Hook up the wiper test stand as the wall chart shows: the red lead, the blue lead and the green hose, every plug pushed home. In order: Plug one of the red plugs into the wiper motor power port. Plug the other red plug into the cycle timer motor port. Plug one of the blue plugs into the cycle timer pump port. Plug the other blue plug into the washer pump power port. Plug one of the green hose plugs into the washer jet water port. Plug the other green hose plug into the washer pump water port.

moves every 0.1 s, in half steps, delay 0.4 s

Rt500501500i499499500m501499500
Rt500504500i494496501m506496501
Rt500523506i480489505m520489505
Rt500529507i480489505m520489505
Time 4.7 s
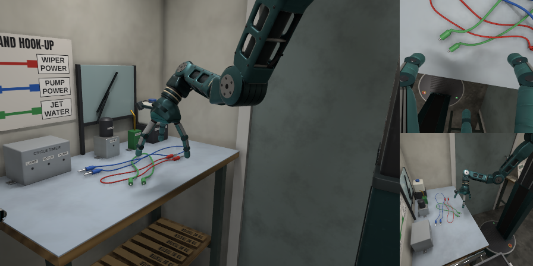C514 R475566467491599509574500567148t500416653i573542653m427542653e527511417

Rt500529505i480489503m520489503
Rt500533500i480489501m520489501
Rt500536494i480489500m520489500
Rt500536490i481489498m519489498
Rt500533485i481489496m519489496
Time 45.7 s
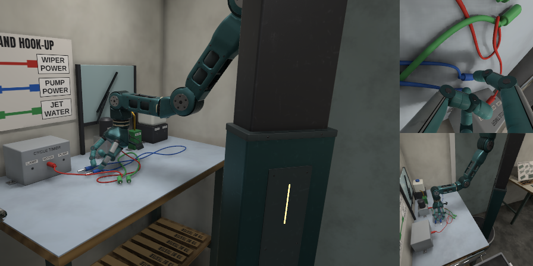C514 R419591484463576447457435437032t500529606i519511653m481511652e493529478

R500500500
Ri491495500m509495500
Ri483490491m517490491
Ri483490491m517490491
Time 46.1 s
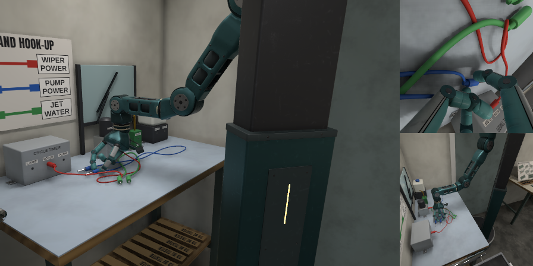C514 R419594484463576447456436437032t500529606i519511653m481511652e493529478

Ri483490490m516490490
Ri484491489m516491489
hold
hold
Rt500500498i484491490
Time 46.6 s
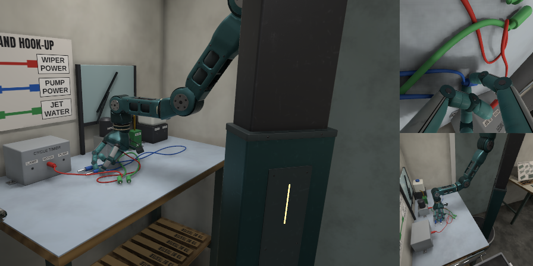C514 R419594484463576447456436437022t500529606i513507651m488507651e493529478

Rm516491490
hold
hold
hold
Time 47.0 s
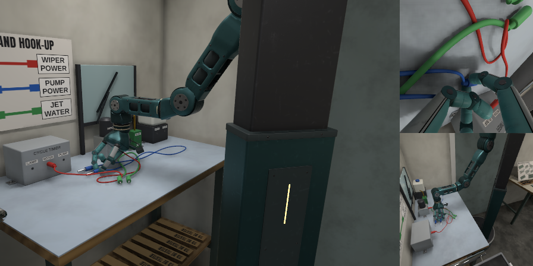C514 R419594484463576447456436437022t500529606i512507650m488507650e493529478

R500478498500502500500
R500456496500510500500
R501446488500528500500
R501448478500544500500
R502454472500552500500
R500464472498556500500
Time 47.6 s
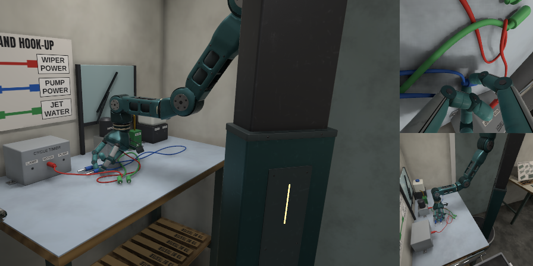C514 R419593484463576447456436437022t500529604i512507650m488507650e493529478

R495474474498556500500
R493480474500556500500
R495482474500556502500
R493484474498556504500
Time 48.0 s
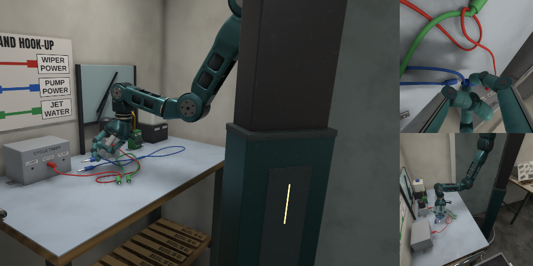C514 R418581480449577461440436452022t500529605i512507650m488507650e499533473

R491488473498556506500
R489488473498556504500
R487490475498556502500
R483492477498554500500
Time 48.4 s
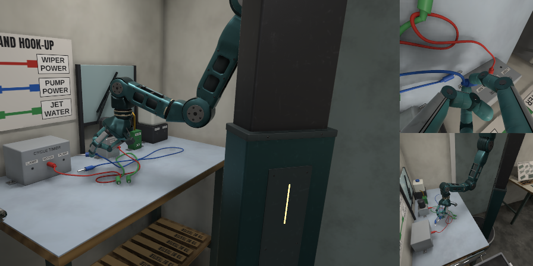C514 R417576475437576485426436480022t500529604i512507650m488507650e503536467

R479496481498552498500
R479498485498546496500
R478502493498534498500
R480506499498522498500
